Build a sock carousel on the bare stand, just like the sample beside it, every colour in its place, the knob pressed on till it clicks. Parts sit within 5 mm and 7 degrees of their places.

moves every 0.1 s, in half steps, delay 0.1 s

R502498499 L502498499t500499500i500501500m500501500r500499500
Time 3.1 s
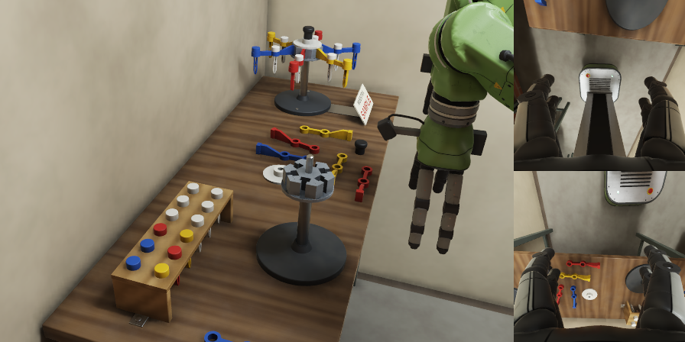C532 R591614471500600500476500403126t518426647i518574647m482574647r482426647e653577434 L567614400500600500523500597126t518574647i518426647m482426647r482574647e621567348

L496492498t500494500i500506500m500506500r500494500
L488484493500496500500t500488500i500512500m500512500r500488500
L464472480500490500500t500489500i500512500m500512500r500488500e481492507
L430462464500482500500t500491500i500511500m500511500r500489500e462488515
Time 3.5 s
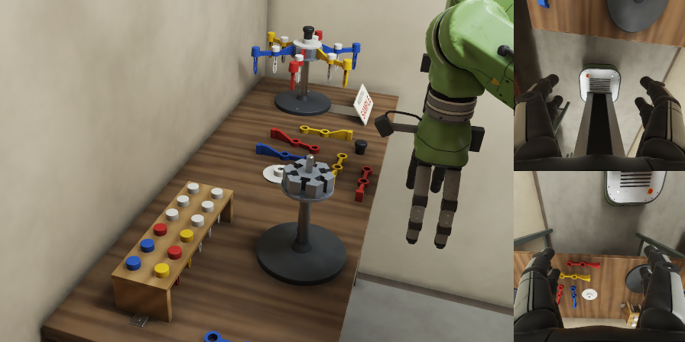C532 R591613471500600500476500403126t518426647i518574647m482574647r482426647e653577434 L563611399500600500520500598110t518563647i518437647m482437647r482563647e619565348

L398464449500474500500t500494500i500511500m500511500r500489500
L385480436500468500500t500495500i500511500m500511500r500489500
L385494421500464500500t500495500i500511500m500511500r500489500
L400498410499464503500t500493500i500511500m500511500r500489500
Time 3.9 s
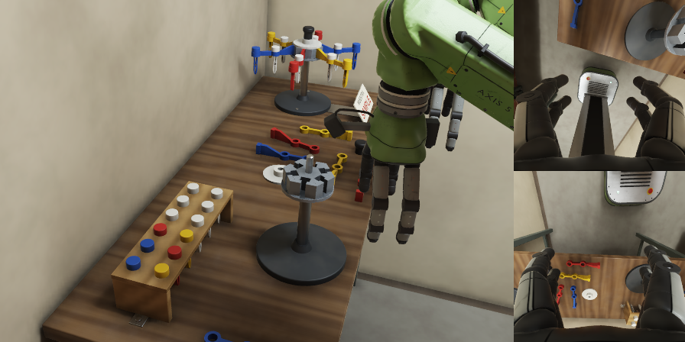C532 R591614471500600500476500403126t518426647i518574647m482574647r482426647e653577434 L541606386501600500499500600090t518556647i518450647m482450647r482550647e606562351

L421498399499464503500t500492500i500511500m500511500r500489500
L445498388499464503500t500491500i500512500m500512500r500488500
L466498377499464503500t500491500i500512500m500512500r500488500
L487500368498464501500t500491500i500512500m500512500r500488500
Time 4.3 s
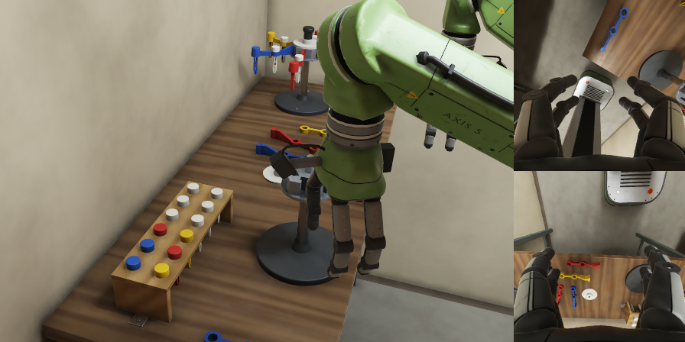C532 R591613471500600500476500403126t518426647i518574647m482574647r482426647e653577434 L528606364501600501474499597066t518546647i518463647m482463647r482537647e600562345

L502500363498464501500t500492500i500512500m500512500r500488500
R502500499 L513500365498466501500t500490500i500511500m500511500r500489500
L518500387498474501500t500488500i500506500m500506500r500494500
L516500418497482499500t500488500i500504500m500504500r500496500
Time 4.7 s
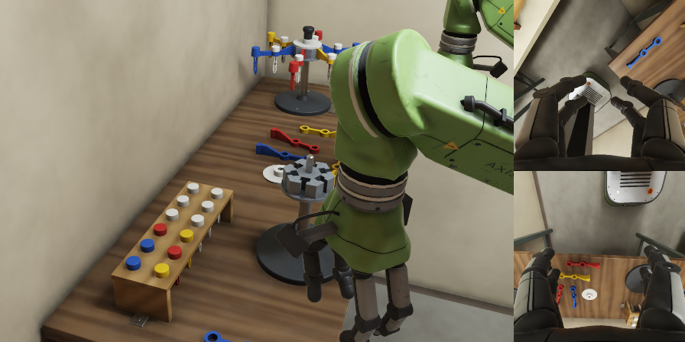C532 R591614471500600500476500403126t518426647i518574647m482574647r482426647e653577434 L530606337500600501452499588042t518533647i518476647m482476647r482525647e604563337

L511498455497490499500t500498499i500504499m500504499r500496499
L507500481t500493498i500513496m500513496r500487496
L504498495498498501500t500496500i500500499m500500499r500500499
Lt500495499i500505499m500505499r500495499
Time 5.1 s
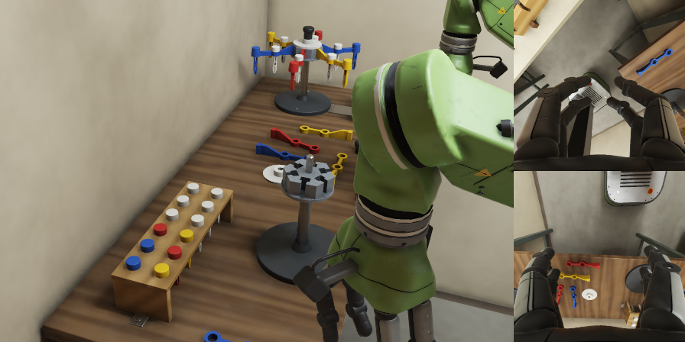C532 R591614471500600500476500403126t518426647i518574647m482574647r482426647e653577434 L531606331500600500448500586025t518525646i518483645m482483645r482517645e605563336

Lt500489497i500511496m500511496r500489496
L503500501t500499500i500496501m500496501r500504501
hold
Lt500505502 B503498499
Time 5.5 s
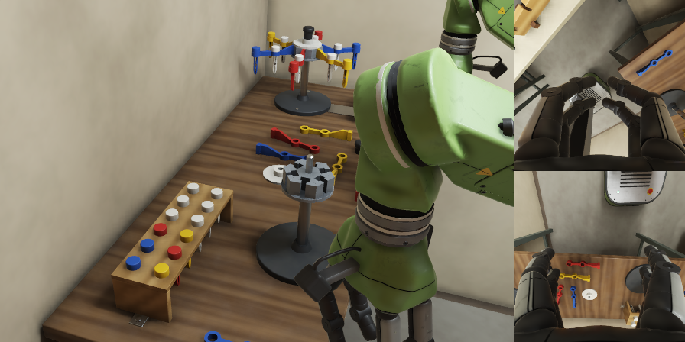C532 R591614471500600500476500403126t518426647i518574647m482574647r482426647e653577434 L531606331500600500448500585023t518521646i518482645m482482645r482518645e606563336

B512492498
Li500498501m500498501r500502501 B524484495
B536476493
B545470491
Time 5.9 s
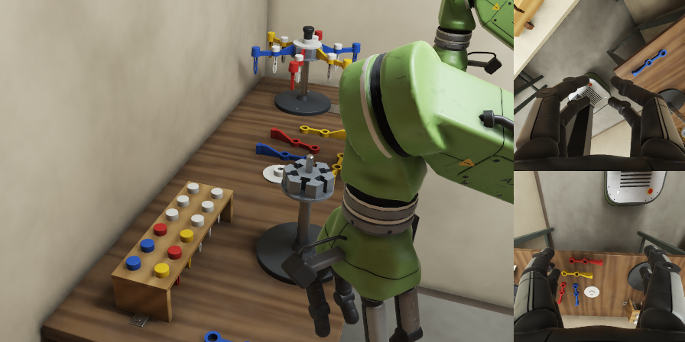C532 R586613478500600501475500403126t518426647i518574647m482574647r482426647e647577442 L525606339499600501449499586030t518523646i518477647m482477647r482523647e598563344

B551466490
B553465489
B553465490
B548469491
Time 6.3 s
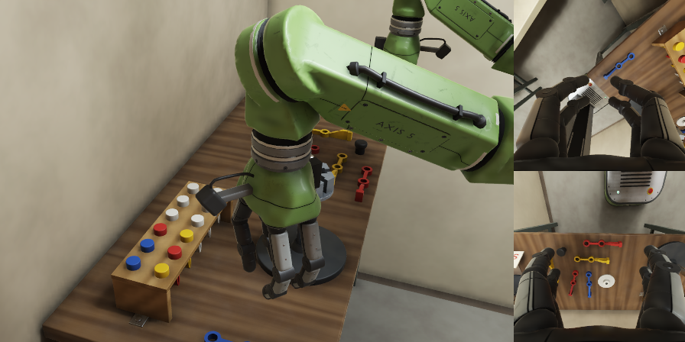C532 R570614501500600500472500404126t518426647i518574647m482574647r482426647e631577461 L504606364500600500452500588030t518523646i518477647m482477647r482523647e580563365

B540473492
B530480493
B519487496
hold
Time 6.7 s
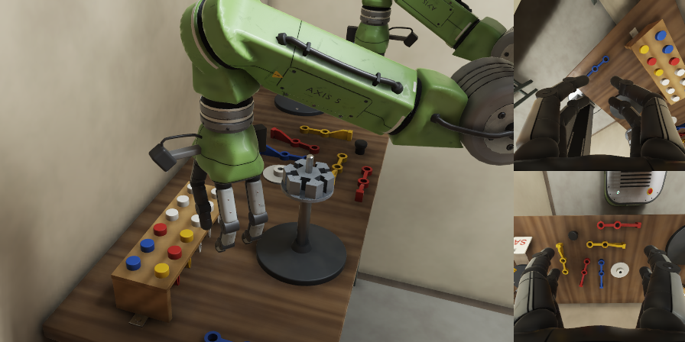C532 R562614515500600499471500404126t518426647i518574647m482574647r482426647e622577473 L493606379500600499453500588030t518523646i518477647m482477647r482523647e569563378

hold
L504498492
hold
hold
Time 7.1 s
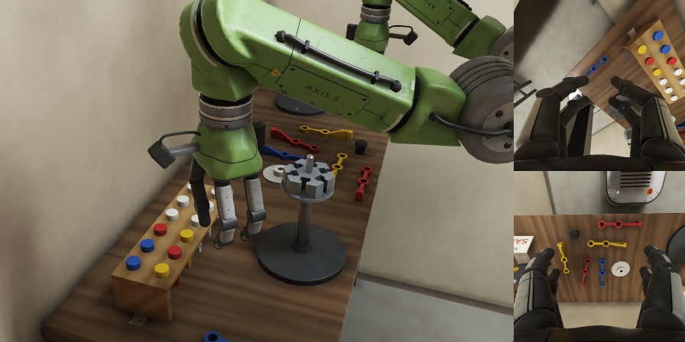C532 R563613513500600500471500404126t518426647i518574647m482574647r482426647e622577473 L494606378499600500453499588030t518523646i518477647m482477647r482523647e569563378

hold
hold
hold
hold
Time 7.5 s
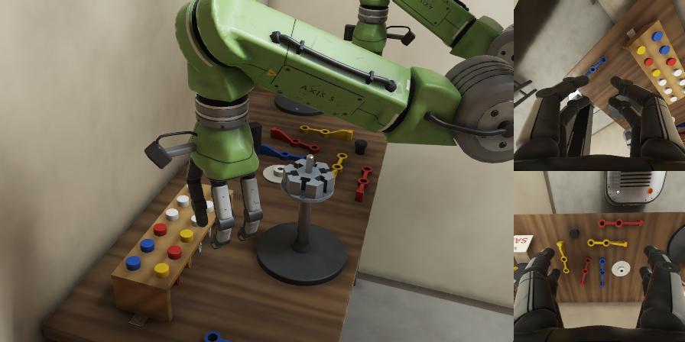C532 R561614515500600500471500404126t518426647i518574647m482574647r482426647e622577474 L493606379500600500453500588030t518523646i518477647m482477647r482523647e568563379

hold
R494504499t500501500i500499500m500499500r500501500
R479514505t500507500i500494500m500494500r500506500
R446536515t500512500i500488500m500488500r500512500e463508524
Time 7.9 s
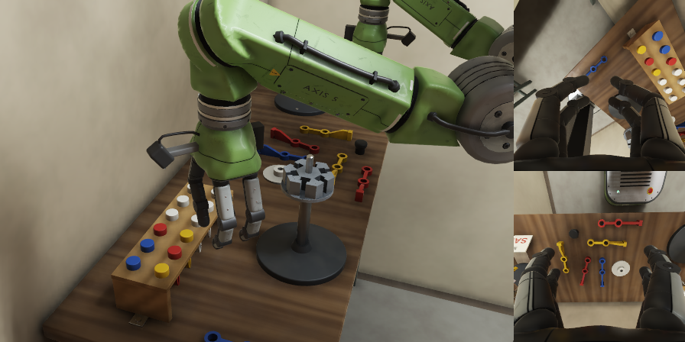C532 R560615514500600500471500404126t518428647i518572647m482572647r482428647e620578475 L494606378500600500453500588030t518523646i518477647m482477647r482523647e568563379

R415558523t500511500i500489500m500489500r500511500e442514535 Le500498500
R388582530t500509499i500489499m500489499r500511499
R373598533t500506500i500489500m500489500r500511500
R376602531502502503500t500505500i500489500m500489500r500511500
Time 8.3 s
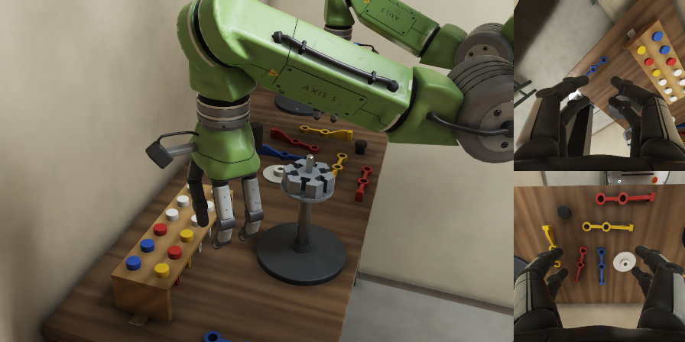C532 R539631520502600499471500404099t518442647i518557647m482557647r482443647e604582484 L493606379500600500453500588030t518523646i518477647m482477647r482523647e568563379

R394600525t500505500i500488500m500488500r500512500
R432582515t500507500i500489500m500489500r500511500
R463560507t500508500i500489500m500489500r500511500
R487534502t500509500i500488500m500488500r500512500
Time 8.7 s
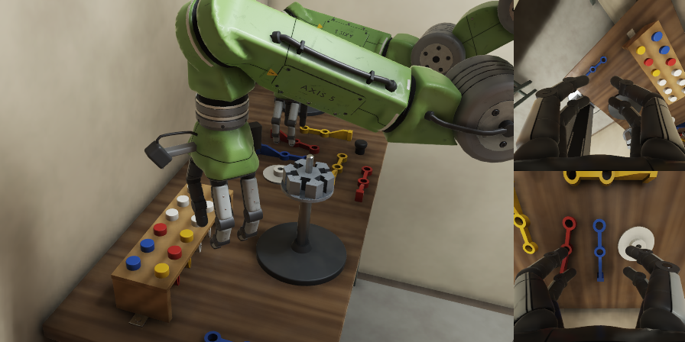C532 R523647524502600500470500405081t518448647i518545647m482545647r482455647e592583489 L493606379500600500453500588030t518523646i518477647m482477647r482523647e569563379

R498514501t500509500i500488500m500488500r500512500
Rt500509500i500488500m500488500r500512500
Rt500508500i500488500m500488500r500512500
R500500500t500511500i500495500m500495500r500505500
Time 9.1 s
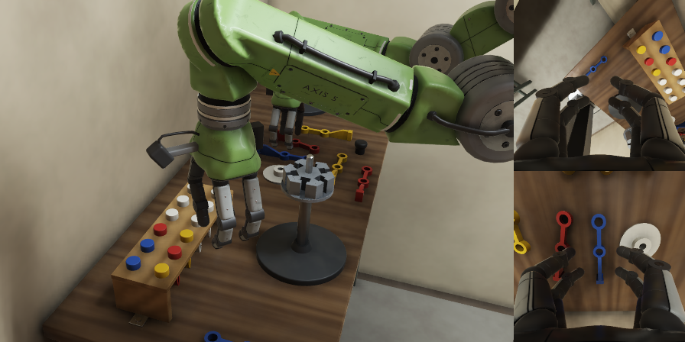C532 R522650524500600500470500405056t518459647i518531647m482531647r482469647e591584489 L494606378500600500453500588030t518523646i518477647m482477647r482523647e569563379

Rt500512500i500494500m500494500r500506500
Rt500512500i500496500m500496500r500504500
Rt500502500i500494499m500494499r500506499
Rt500510497i500481494m500481494r500519494
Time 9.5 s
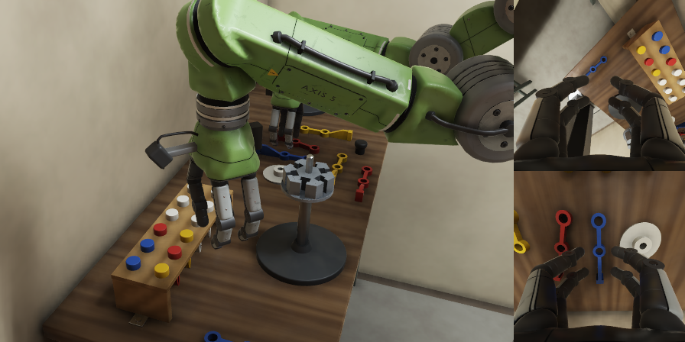C532 R522650524500600500470500405035t518473647i518524647m482524647r482476647e591584489 L493606379500600500453500588030t518523646i518477647m482477647r482523647e569563379

Rt500504500i500499500m500499500r500501500
R504498499t500509498i500491497m500491497r500509497
Rt500499502i500509503m500509503r500491503
Rt500499501
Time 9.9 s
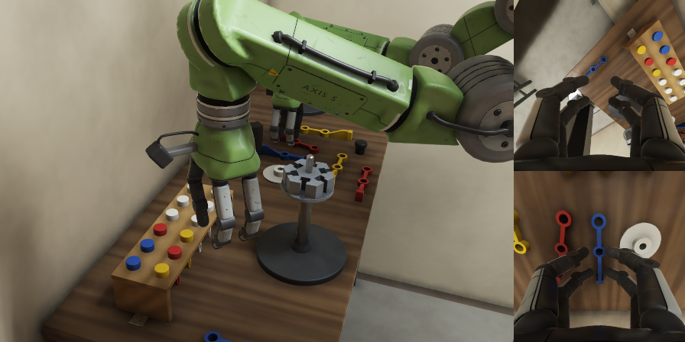C532 R522650524500600500470500405020t518480646i518515644m482515644r482485644e591584489 L493606379500600500453500588030t518523646i518477647m482477647r482523647e569563379

hold
hold
hold
R502502499t500505500i500494500m500494500r500506500
R503508500i500494500m500494500r500506500
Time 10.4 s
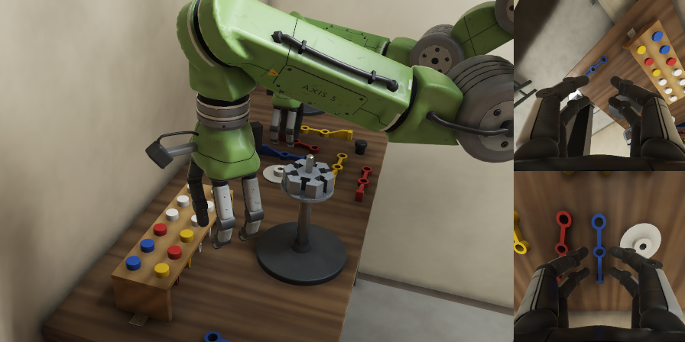C532 R522651524500600500470500405028t518478647i518522647m482522647r482478647e591584489 L493606379500600500453500588030t518523646i518477647m482477647r482523647e569563379

R501522502498500501500t500505500
R501536502t500505500i500494500m500494500r500506500
R503544500t500505500i500494500m500494500r500506500
R502542499t500505500i500494500m500494500r500506500
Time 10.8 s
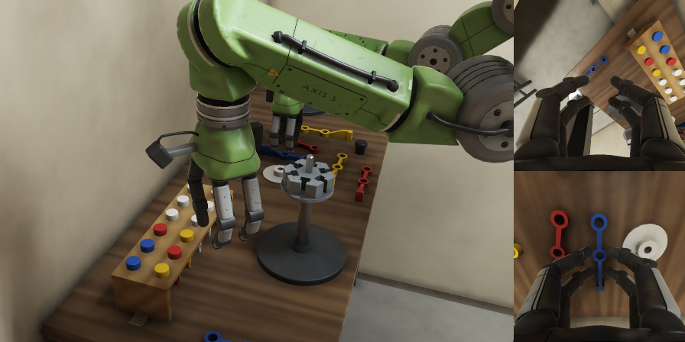C532 R522657524500600499470500405013t518485647i518514647m482514647r482486647e590585490 L493606379500600500453500588030t518523646i518477647m482477647r482523647e569563379

R502530499t500505500i500494500m500494500r500506500
R502516499t500505500i500494500m500494500r500506500
Rt500505500i500494500m500497500r500506500
Rt500504498i500494497m500494497r500506497
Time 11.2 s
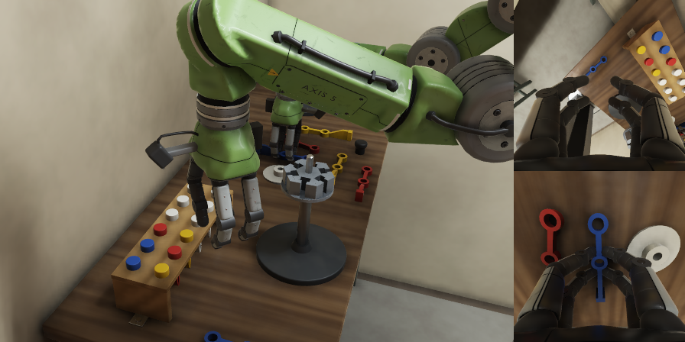C532 R522661524500600500470500405005t518490647i518510648m482511648r482490648e590586490 L494606378500600500453500588030t518523646i518477647m482477647r482523647e569563379

Rt500509495i500485492m500485492r500515492
Rt500515492i500477487m500477487r500522487
Rt500516492i500477487m500476487r500523487
Rm500477488r500522488
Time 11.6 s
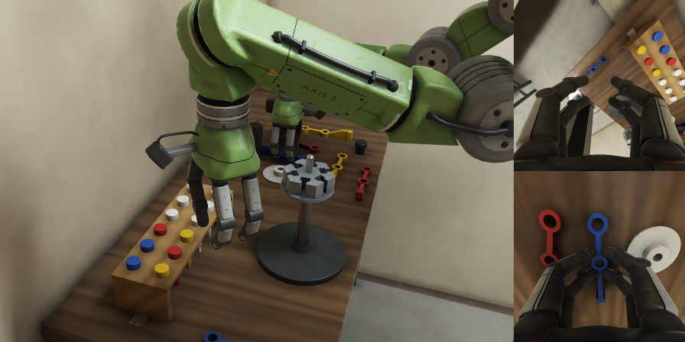C532 R522662524500600500470500405002t518491646i518509646m482509646r482491646e590586490 L493606379500600500453500588030t518523646i518477647m482477647r482523647e569563379

Ri500478488
R502494499
R502484496
R507458482500498500500
R513434461499494498500
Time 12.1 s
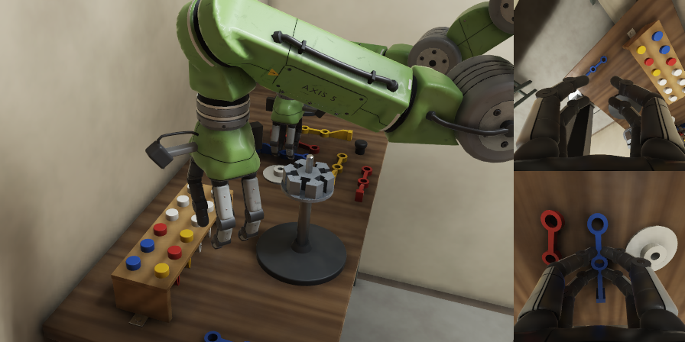C532 R523658523500600500470500405002t518491646i518509646m482509646r482491646e591586489 L493606379500600500453500588030t518523646i518477647m482477647r482523647e569563379

R523410426495488496500
R532398395492482493500
R538390373490478493500
R541390366489478491500
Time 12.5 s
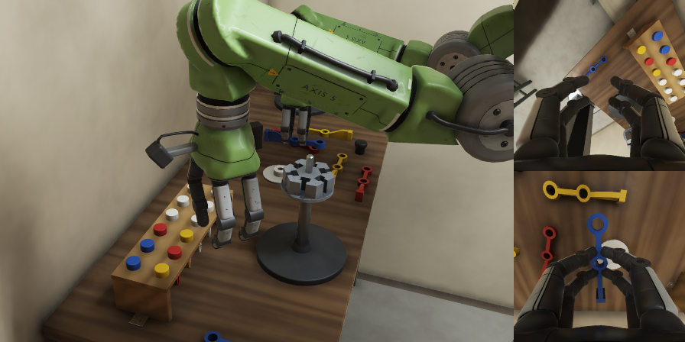C532 R529638504503600496481497402002t518491646i518509646m482509646r482491646e600585481 L494606379500600500453500588030t518523646i518477647m482477647r482523647e569563379

R541390363490476490500
R541394363489476488500
R540404362489476488500
R539420363489478488500
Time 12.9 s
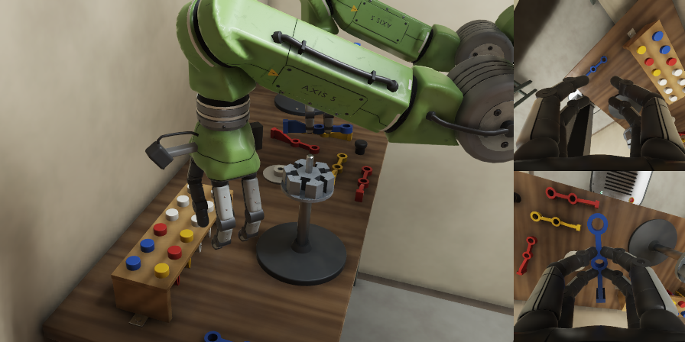C532 R537617476509599492497492400002t518491646i518509646m482509646r482491646e606575475 L493606378500600500453500588030t518523646i518477647m482477647r482523647e568563379

R539446367492478489500
R540470374492478489500
R537488388492480489500
R529496407491484491500
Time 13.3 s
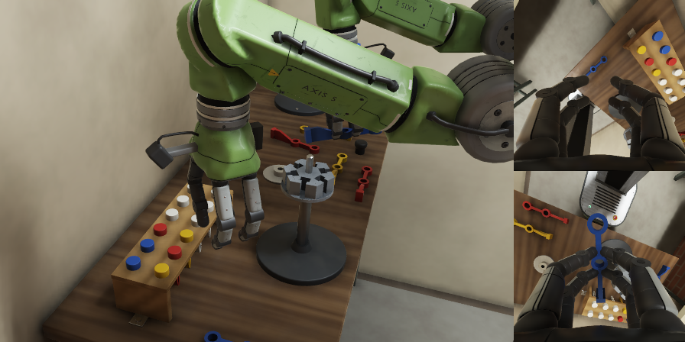C532 R545609451518598490511488401002t518491646i518509646m482509646r482491646e608565470 L494606378500600500453500588030t518523646i518477647m482477647r482523647e568563379

R522498432494488495500
R516500454495492496500
R510498473
R506498488499498498500
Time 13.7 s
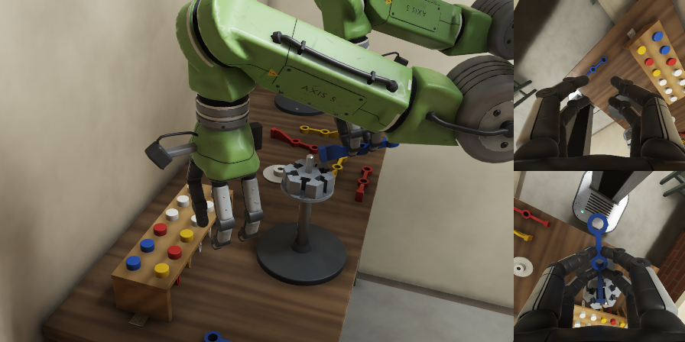C532 R548609440521597488517484403002t518491646i518509646m482509646r482491646e607564469 L493606378500600500453500588030t518523646i518477647m482477647r482523647e568563379

hold
hold
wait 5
R502504499
R502510499500502500500
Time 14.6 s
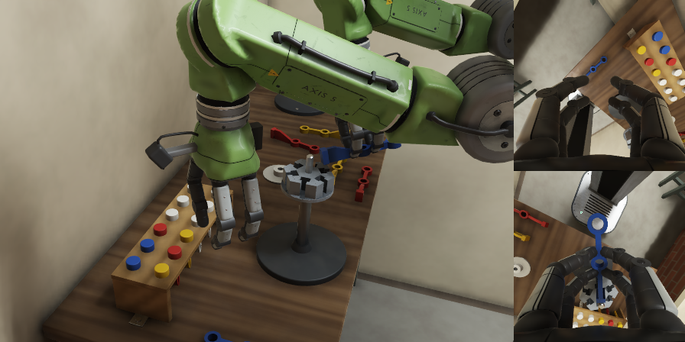C532 R548609440522597488517484403002t518491646i518509646m482509646r482491646e607564468 L493606378500600500453500588030t518523646i518477647m482477647r482523647e568563379

R503510498
R503508500
hold
R503500500501500502500
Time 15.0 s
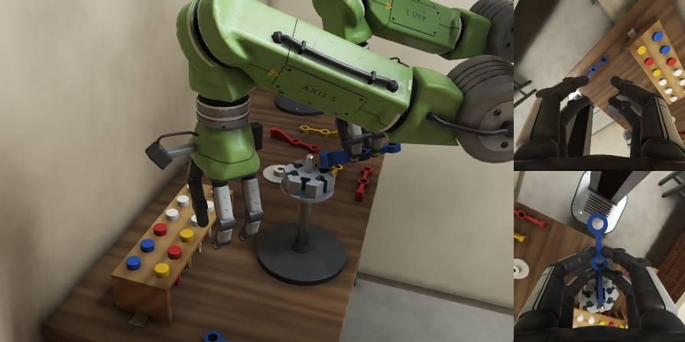C532 R548611439522597488517485403002t518491646i518509646m482509646r482491646e607566468 L493606378500600500453500588030t518523646i518477647m482477647r482523647e568563379

hold
hold
hold
R501504502
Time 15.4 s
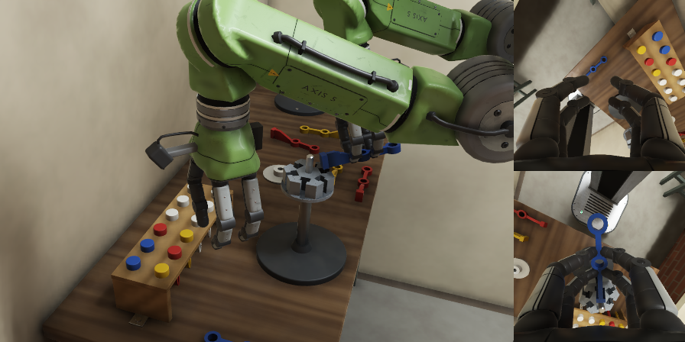C532 R548611439521597489517485403002t518491646i518509646m482509646r482491646e607566468 L493606378500600500453500588030t518523646i518477647m482477647r482523647e568563379

R501508502
R501508502e500496500
R501506502
R498506504
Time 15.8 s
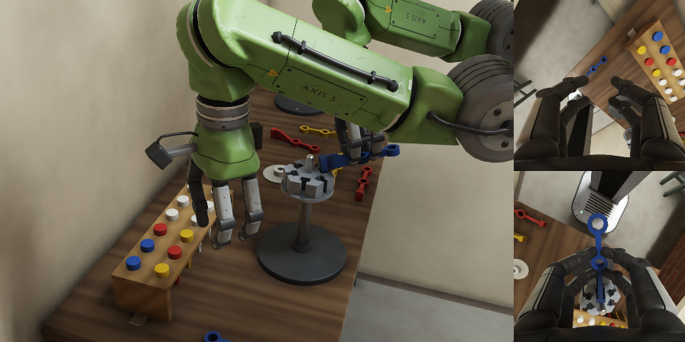C532 R548613439521597489517485403002t518491646i518509646m482509646r482491646e607566468 L493606378500600500453500588030t518523646i518477647m482477647r482523647e569562379

R498508504
R502512503505498511500e516510501
R507518500510498520500e534520505 Le498500501
R508514497507498517500e528514504
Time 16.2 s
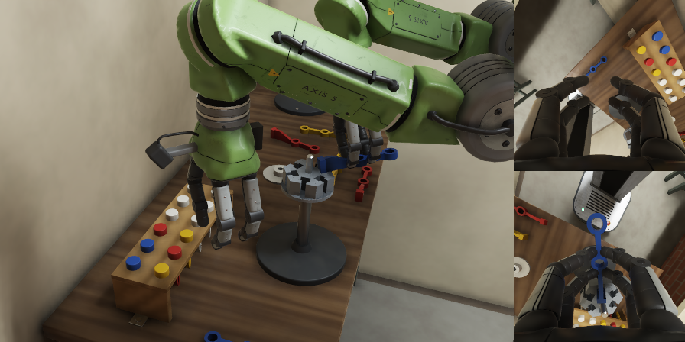C532 R548616440515599492518489402002t518491646i518509646m482509646r482492646e611568469 L494606378500600500453500588030t518523646i518477647m482477647r482523647e569562379

Re511506502
hold
hold
R504516499507500512500
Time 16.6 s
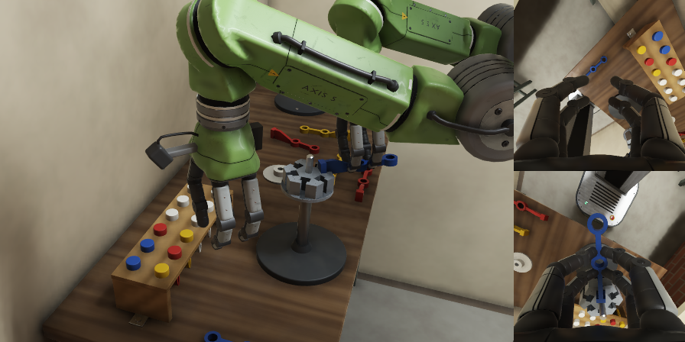C532 R548617440512599493519491402002t518491646i518509646m482509646r482491646e612569469 L493606378500600500453500588030t518523646i518477647m482477647r482523647e568562379

R508532497511500522500
R508532497510500520500
R506522498505500511500
hold
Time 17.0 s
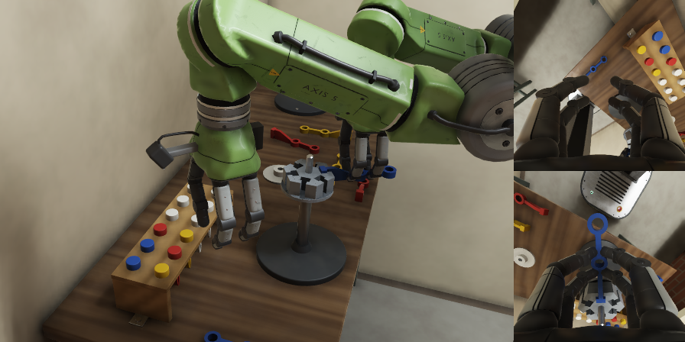C532 R549622439500600500520500402002t518491646i518509646m482509646r482491646e618575471 L494606378500600500453500588030t518523646i518477647m482477647r482523647e569562379

R503504500
hold
hold
hold
hold
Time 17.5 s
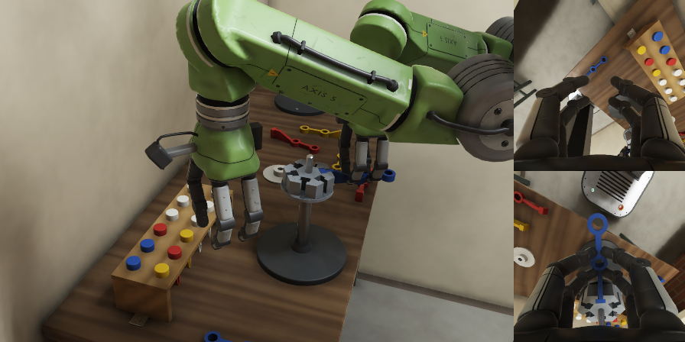C532 R549623439500600500520500402002t518491646i518509646m482509646r482491646e618575471 L493606378500600500453500588030t518523646i518477647m482477647r482523647e569562379

hold
R504500502
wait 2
R503502500t500512494i500483492m500483492r500516492
Rt500504498i500494498m500494498r500506498
Rt500499500i500501500m500501500r500499500
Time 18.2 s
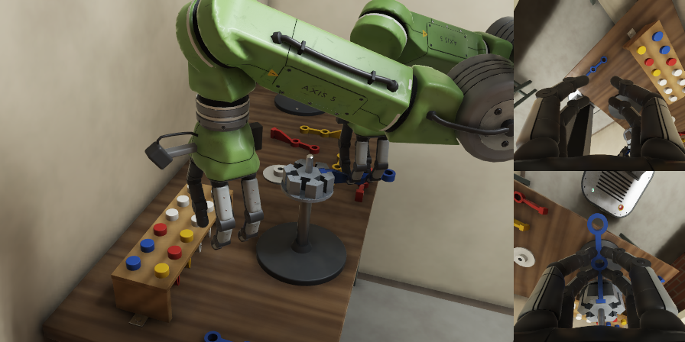C532 R549623439500600500520500402002t518491646i518509646m482509646r482491646e618575471 L493606378500600500453500588030t518523646i518477647m482477647r482523647e569562379

R504498502t500499500i500501500m500501500r500499500
R504490502t500498500i500502500m500502500r500499500
R502480503500498500500t500498500i500502500m500502500r500498500
R497464510500492500500t500494500i500506500m500506500r500494500
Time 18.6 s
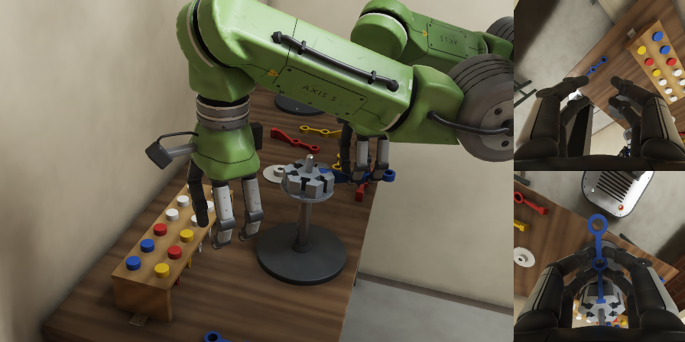C532 R549622439500600500520500402007t518488646i518511647m482512647r482489647e618574471 L493606378500600500453500588030t518523646i518477647m482477647r482523647e569562379

R489456525500482500500t500489500i500511500m500511500r500489500
R475464553500464500500t500491500r500490500
R461480583500444500500r500493500
R452492604501430502500
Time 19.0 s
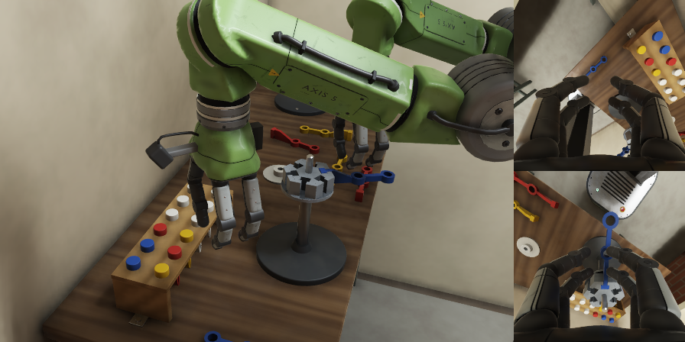C532 R545615447500600499538499407027t518478647i518521647m482521647r482479647e616569471 L494606378500600500453500588030t518523646i518477647m482477647r482523647e569562379

R451496615501422502500e470482507
R452498621503418500500e464492509
R456500623503416500500e461492514
R464500623502416503500e461496518
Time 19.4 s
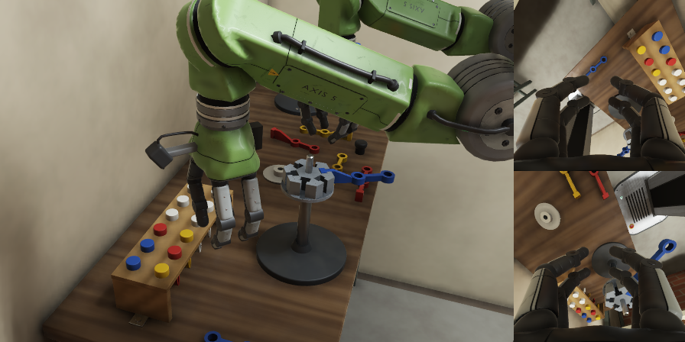C532 R535614470501600499581499441029t518477647i518522647m482523647r482477647e609566473 L493606378500600500453500588030t518523646i518477647m482477647r482523647e569562379

R471498623502418503500e463492524
R480504626502418503500e466492528
R484514628503418500500 Le496504501
R493538629503416500500
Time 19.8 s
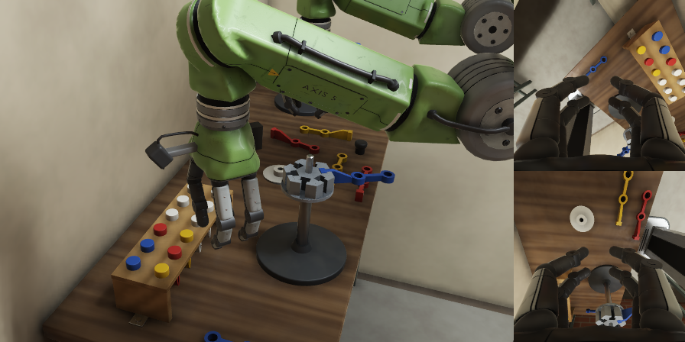C532 R529615496500600499600500496029t518477647i518523647m482523647r482477647e602564479 L493606378500600500453500588030t518523646i518477647m482477647r482523647e569562379

R497560628502416503500
R504584631502418503500
R507598629502420503500
R512604618502426503500
